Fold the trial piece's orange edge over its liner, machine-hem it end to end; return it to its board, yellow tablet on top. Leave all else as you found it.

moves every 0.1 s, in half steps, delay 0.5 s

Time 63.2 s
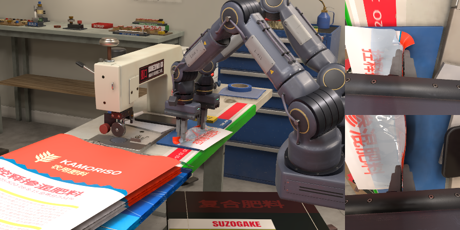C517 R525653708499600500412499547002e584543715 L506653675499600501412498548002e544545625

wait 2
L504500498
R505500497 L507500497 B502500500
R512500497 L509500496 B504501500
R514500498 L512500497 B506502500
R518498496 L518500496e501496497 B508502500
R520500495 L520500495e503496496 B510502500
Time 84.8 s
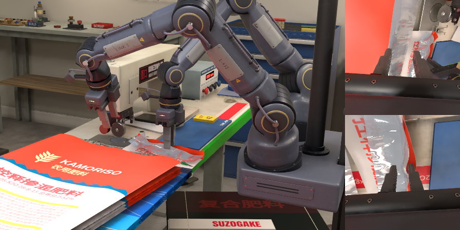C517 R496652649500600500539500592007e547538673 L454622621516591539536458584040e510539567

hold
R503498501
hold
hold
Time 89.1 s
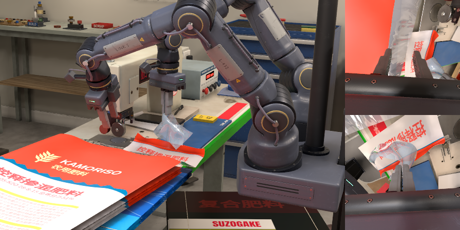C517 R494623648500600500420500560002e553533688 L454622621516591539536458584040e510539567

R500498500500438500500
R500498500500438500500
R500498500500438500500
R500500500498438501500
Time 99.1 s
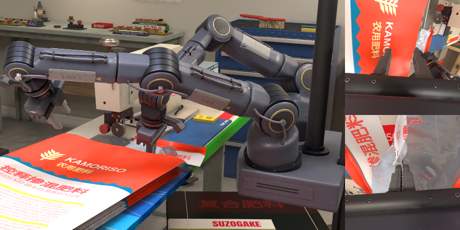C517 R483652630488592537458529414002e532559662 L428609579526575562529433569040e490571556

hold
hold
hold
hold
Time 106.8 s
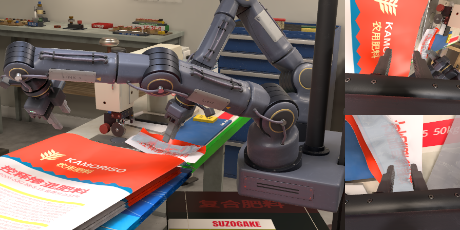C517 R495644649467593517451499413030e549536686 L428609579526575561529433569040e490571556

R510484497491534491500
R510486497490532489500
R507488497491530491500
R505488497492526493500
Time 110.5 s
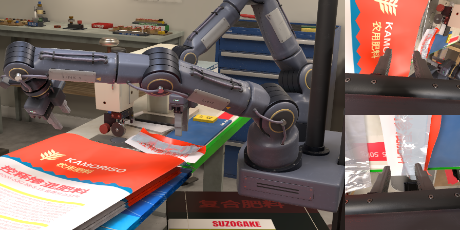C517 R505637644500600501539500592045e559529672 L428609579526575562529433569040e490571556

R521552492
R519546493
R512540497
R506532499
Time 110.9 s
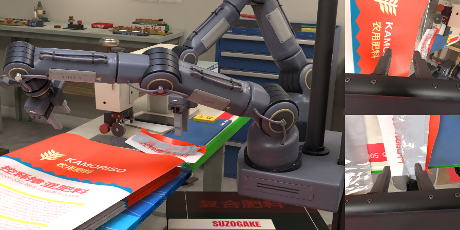C517 R506639643500600500539500592045e559529672 L428609579526575561529433569040e490571556

R503526501
R503520501
R503516501
R503512501
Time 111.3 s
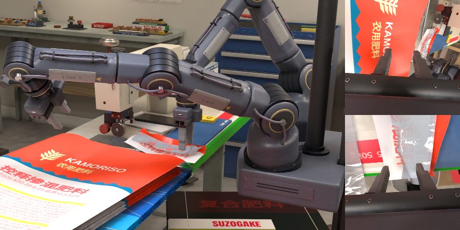C517 R509650642500600500539500592050e555532668 L428609579526575561529433569040e490571556

hold
hold
hold
hold
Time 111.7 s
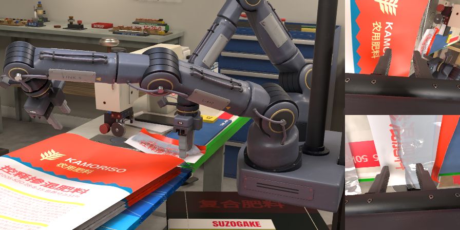C517 R510655642500600500539500592050e552535666 L428609579526575561529433569040e490571556

hold
hold
R499502494 L517504525496500502510
R498502487 L536514552493500503500
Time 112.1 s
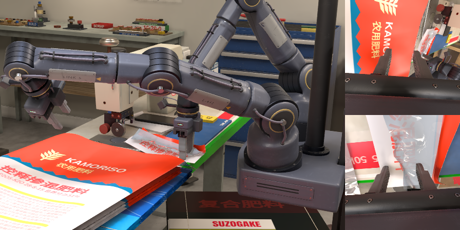C517 R509655642500600500540500592050e552535666 L428609579526575561529433569040e490571556

R499502480 L550520567489500505500
R498502477 L555524573487500506500
R498502477 L554526574487500504500
R498502477 L554526574487500504500
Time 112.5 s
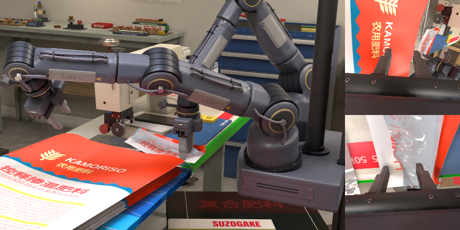C517 R509655642500600500540500592050e551535666 L429609581526575561529434569040e492568555

R498502477 L555526578487500506500
R498502477 L555524578487500506500
R498502477 L553526577486500507500
R497502479 L549528574486500507500
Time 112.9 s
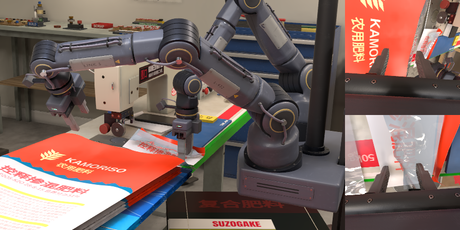C517 R508655637500600500540500592050e551536663 L439615597523581554532442575050e502552554

R500502487 L548528577486500507500
R501502493 L548532577483500506500
L546532578481500507500
L543532575482500509500
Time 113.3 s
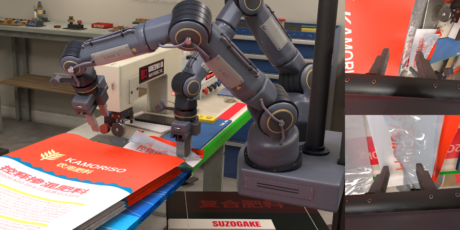C517 R507655632500600500539500592050e550537660 L451621614519587545534451581050e508543559

L542532573482500509500
L540530569484500508500
L531524556487500506500e489504547
L524516541491500504500e491506536
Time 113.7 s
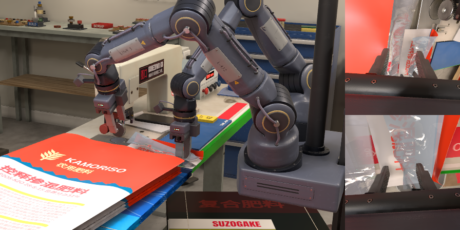C517 R507655630500600500540500592050e550538659 L461629631514593533536464586050e508539568

L512506521495500503500
hold
L502500499
hold
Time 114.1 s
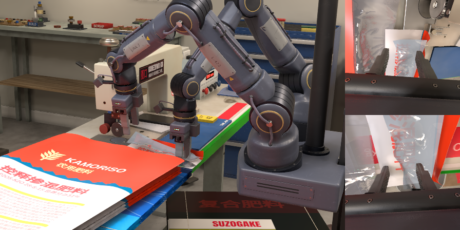C517 R507655630500600500540500592050e550538659 L469636646509597521538477590050e506539581

hold
L513504523496500502525
L524512541493500503500
L524518541491502504500
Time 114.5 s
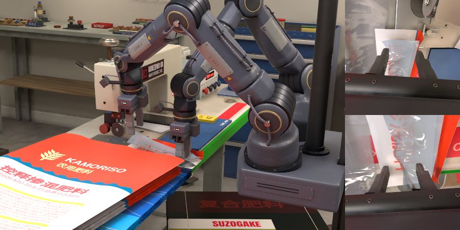C517 R507655630500600500540500592050e550538659 L470637648508598519538479590050e506539583

L519520531
L510526517498500501500
L505532506
L504530503
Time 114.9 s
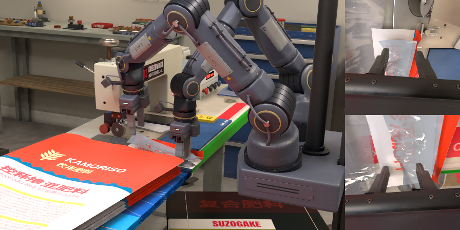C517 R507655630500600500540500592050e550538659 L472638653507598516538482591056e505539587

L504524505
L505516506
L506514508
L505512506502500499500
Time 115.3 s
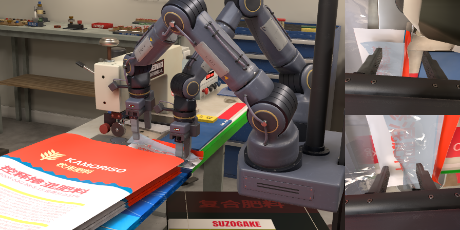C517 R507655630500600500540500592050e550538659 L475644657506599514539485591075e504541593

L503510505
hold
hold
hold
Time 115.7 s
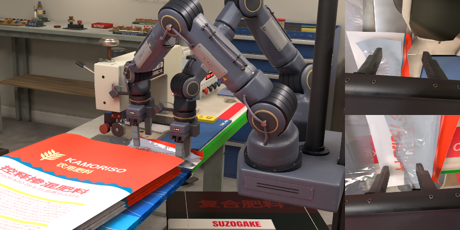C517 R507655630500600500540500592050e550538659 L475649658506599514539485591075e502543595

L503502501502500499500
hold
R503502501500500504500
R503502501504500513500 L503498501
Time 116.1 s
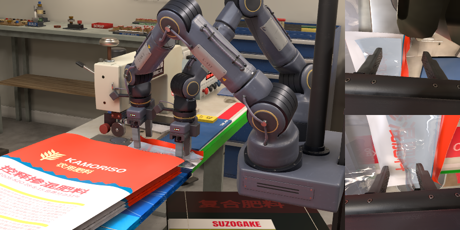C517 R507655630500600500539500592050e550538659 L475650659506599514539485591075e501544596

R503502501506500517500 L503496501
R503502501506500517500
R503502501503500512500 L502498504
R503502501503500505500 L501498506
L502498508
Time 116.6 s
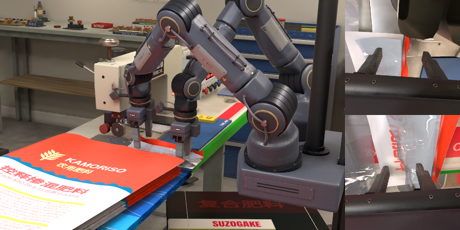C517 R507655630496600502539500592050e552537657 L475650659506599514539484591075e501544596

L502498508
L502498508
hold
hold
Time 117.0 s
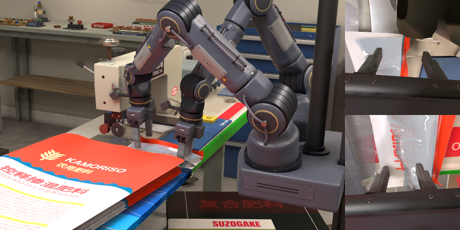C517 R507655630488599505540500592050e556536652 L475650659507599515539484591075e501544596

hold
L503492496
L501486493498500501500
L503490488
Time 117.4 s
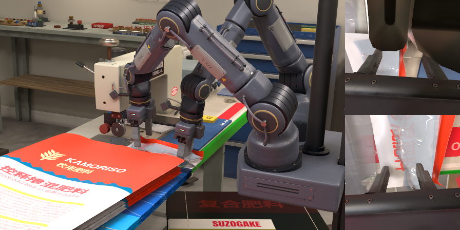C517 R507655630487599506540500592050e557536652 L475649661507599515539484591075e501544597

L504498485
L504504489
L502508495
L502510499
L502510499
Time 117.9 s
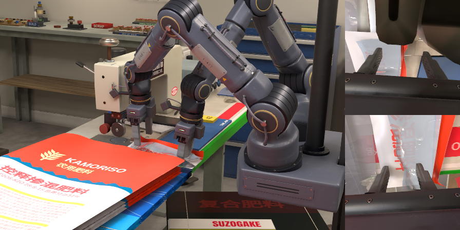C517 R507655630487599506540500592050e557536652 L476648659506599514539484591075e502543595

hold
hold
hold
R503500501505500493500 L502502499502500499500
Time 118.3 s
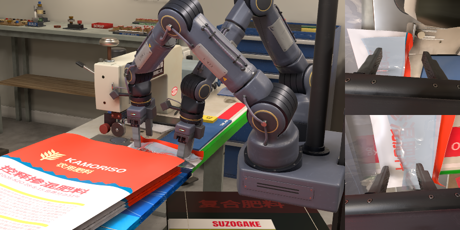C517 R507655630487599506540500592050e557536652 L476650657506599514539484591075e502543595

R503496501515502484500
R502494499519502480500
R501494497522502476500
R502492499524502477500
R502492499525502479500
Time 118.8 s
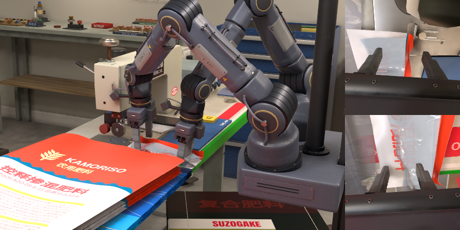C517 R507655630488599506540499592050e556536652 L476650657506599514539485591074e502543595

R502494499521502483500
R502496499514500489500
R503498501508500494500
hold
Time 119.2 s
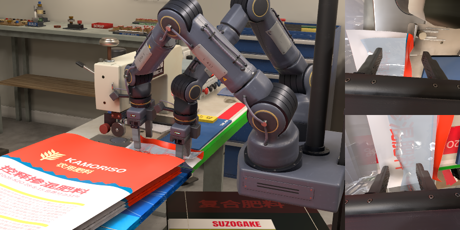C517 R507654630504598521539480590049e552542646 L476650657506599514539484591074e502543595

hold
hold
hold
R503502501 L502502504
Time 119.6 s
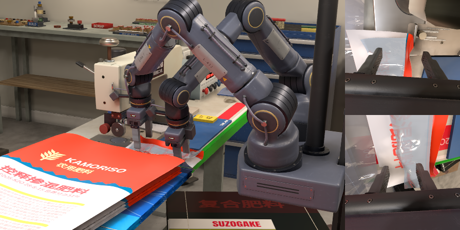C517 R507652630514593533537464586049e549547642 L476650657506599514539484591074e502543595

L500502504
L498502505500502500500
L496502506
L497502508
L499502507
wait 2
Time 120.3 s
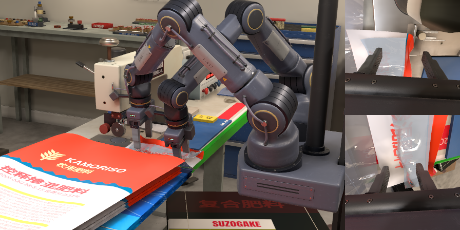C517 R507652630514593534537463585049e549548642 L475650657506599514539484591074e501544595

hold
L502502504502502499494
hold
hold
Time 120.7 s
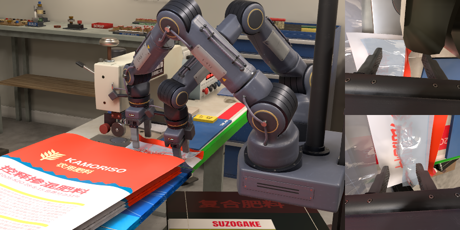C517 R507652630514593534537463585049e549548642 L475650658506599514539485591075e501544596

hold
hold
hold
L501502502502500499493
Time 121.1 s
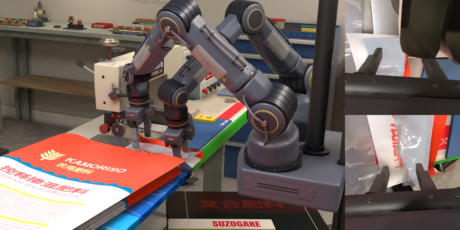C517 R507652630514593534537463585049e549548642 L474650658507599514540485590075e501544596

L499502498504500500500
L500500496508500498493
L499500494507500497500
L499500494507500497493
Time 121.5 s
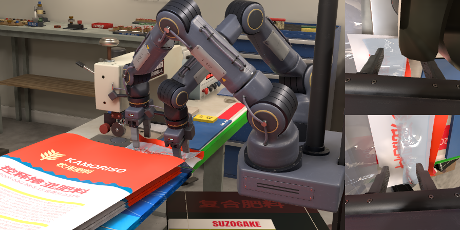C517 R507652630514593534537463585049e549547642 L474650659507599514540485590069e501544596

L498500492507500497500
L499500494509500496495
L498500492509500496500
L498500492510500497495
